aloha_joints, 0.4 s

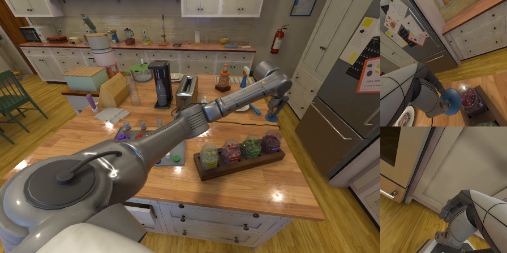R joints 0 17 -75 24 -130 44 4, -19 -320 470, 0 1 -100, -93 -37 0, 30, tips 15 28 134, 25 74 135, 6 74 135, -11 74 131. L joints 68 21 -35 67 50 -75 9, 832 53 1184, -1 0 -100, -83 55 1, 3, tips 16 -37 134, 17 -63 135, 7 -49 68, -11 -47 60. Torso joints 891. Base. Head 35 40. Camera 129 42 1599, 62 44 -65, 57 -82 -1
[1.187, 0.368, -0.607, 1.173, 0.869, -1.313, 0.164, 0.02, 0.016, -0.037, 0.134, 0.017, -0.063, 0.135, 0.007, -0.049, 0.068, -0.011, -0.047, 0.060, -0.008, 0.304, -1.305, 0.416, -2.262, 0.767, 0.075, 0.29, 0.015, 0.028, 0.134, 0.025, 0.074, 0.135, 0.006, 0.074, 0.135, -0.011, 0.074, 0.131, 0.891, 0.000, 0.000, 0.000, 0.611, 0.699]

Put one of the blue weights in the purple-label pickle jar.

[1.180, 0.376, -0.602, 1.188, 0.871, -1.317, 0.166, 0.00, 0.015, -0.050, 0.130, 0.019, -0.051, 0.130, 0.007, -0.049, 0.068, -0.011, -0.047, 0.060, -0.009, 0.305, -1.311, 0.424, -2.268, 0.770, 0.089, 0.29, 0.015, 0.028, 0.134, 0.025, 0.074, 0.135, 0.006, 0.074, 0.135, -0.011, 0.074, 0.131, 0.891, 0.017, -0.023, -0.016, 0.611, 0.699]
